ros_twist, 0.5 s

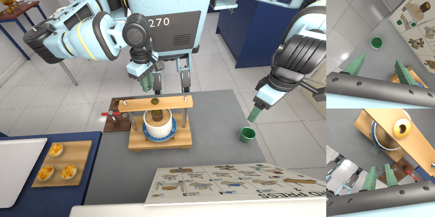R 395 -121 956, -1 -1 -100, 79 -62 0, 23. L 549 249 932, 0 0 -100, 53 -85 0, 78. Base. Camera 829 -61 1340, -63 -2 -77, 7 99 -8

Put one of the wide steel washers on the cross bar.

right_twist: {linear: {x: 0.146, y: 0.204, z: 0.081}, angular: {x: 0.00, y: -0.01, z: 0.15}}
right_gripper: {position: 0.000}
left_twist: {linear: {x: 0.000, y: 0.000, z: 0.000}, angular: {x: 0.00, y: 0.00, z: 0.00}}
left_gripper: {position: 0.078}
cmd_vel: {linear: {x: 0.000, y: 0.000}, angular: {z: 0.000}}
